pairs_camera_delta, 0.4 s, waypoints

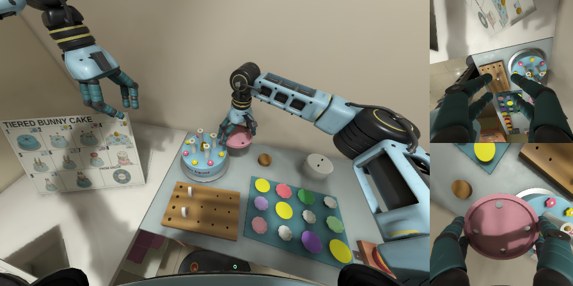R 86 -34 563, 1 66 75, -93 29 -24, 112, tips 19 -66 131, 19 65 131, -19 66 131, -19 -66 131. L -236 -89 366, 16 71 69, 45 -67 59, 29, tips 19 23 131, 19 -22 131, -19 -22 131, -19 23 131. Base. Camera 578, 0 -66 -75

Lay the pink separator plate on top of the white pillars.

R: position x=-116 y=-11 z=-14 rotation rx=+0.1 ry=+3.0 rz=+4.3 grip=-11 thumb thumb_x=+0 thumb_y=+13 thumb_z=+4 index index_x=+0 index_y=-17 index_z=+4 middle middle_x=+0 middle_y=-18 middle_z=+5 ring ring_x=+0 ring_y=+17 ring_z=+4 | L: position x=+0 y=+0 z=+0 rotation rx=+0.0 ry=+0.1 rz=-0.1 grip=+1 thumb thumb_x=+0 thumb_y=+0 thumb_z=+0 index index_x=+0 index_y=-1 index_z=+1 middle middle_x=+0 middle_y=-1 middle_z=+1 ring ring_x=+0 ring_y=+0 ring_z=+1 | base forward=+1 left=+1 turn_left=+0.0
